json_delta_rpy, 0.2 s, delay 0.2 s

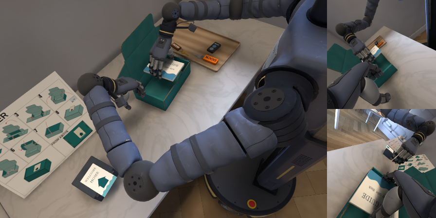R 505 0 140, 2 4 -100, 0 100 4, 96, tips 15 -15 122, 21 100 125, 4 101 125, -13 101 122, -27 95 107. L 511 214 168, 0 -1 -100, 17 99 -1, 54, tips 15 -12 125, 21 -81 125, 4 -81 126, -12 -81 121, -28 -84 110. Base. Camera 115 508 811, 36 -40 -84, -86 -50 -13

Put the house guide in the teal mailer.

{"right": {"position": {"x": 4.1, "y": 5.1, "z": -5.7}, "grip": 0.90}}
